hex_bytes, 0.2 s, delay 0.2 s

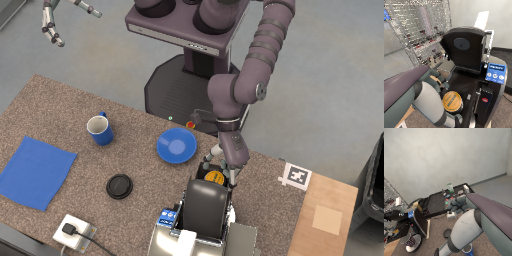R -358 759 781, 59 58 -56, -70 2 -72, 114, tips 15 -24 137, 21 109 141, 4 109 141, -13 110 136, -28 111 118. L 15 955 398, -36 90 -25, -55 1 83, 44, tips 15 0 140, 15 -84 140, 7 -35 80, -9 -32 70, -22 -32 62. Camera 1993, -4 86 50, 100 5 0

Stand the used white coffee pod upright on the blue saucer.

8008008008008008000008008008008008008008008008008008008008008008007E180C8328008008009CB800800800800800800800800800800800800800800800
